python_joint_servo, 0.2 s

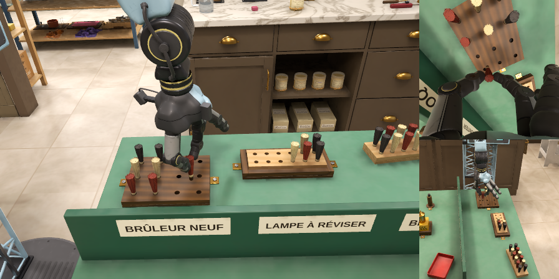R joints 11 43 9 116 -5 20 -65, 651 -16 111, 4 8 -100, 41 91 9, 15, tips 0 -20 176, 30 117 164, 0 18 178, -30 117 164. Torso joints 671. Base. Camera 746 -587 574, -7 81 -59, 100 6 -4
arm.servo_j([0.195, 0.750, 0.161, 2.020, -0.092, 0.342, -1.141])
arm.gripper.move(0.015)
arm.move_thumb(0.000, -0.020, 0.176)
arm.move_index(0.030, 0.117, 0.164)
arm.move_middle(0.000, 0.018, 0.178)
arm.move_ring(-0.030, 0.117, 0.164)
torso.move(0.671)
base.move(0.000, 0.000, 0.000)

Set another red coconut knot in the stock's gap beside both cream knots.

arm.servo_j([0.118, 0.772, 0.129, 1.906, -0.057, 0.418, -1.063])
arm.gripper.move(0.000)
arm.move_thumb(0.000, -0.019, 0.175)
arm.move_index(0.030, 0.113, 0.167)
arm.move_middle(0.000, 0.014, 0.176)
arm.move_ring(-0.030, 0.113, 0.167)
